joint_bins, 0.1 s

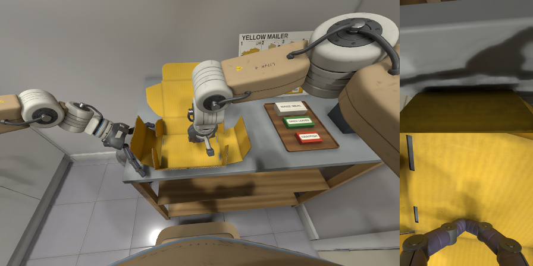R joints 101 -4 -109 89 -69 -11 84, 434 -33 838, 33 5 -94, -16 99 -1, 0, tips 0 -7 144, 0 3 145. L joints 91 44 -113 93 -31 28 -35, 413 144 834, -4 -71 -71, 100 -4 -1, 126, tips 0 102 126, 0 -102 129. Torso joints 442. Base. Head -5 52. Camera 100 -5 1305, 62 -5 -79, -8 -100 0

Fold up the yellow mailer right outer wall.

128 129 128 129 128 127 128 0 128 128 128 128 128 128 126 125 129 128 129 126 130 255 128 128 128 128 128 128 128 128 128 128 128 128
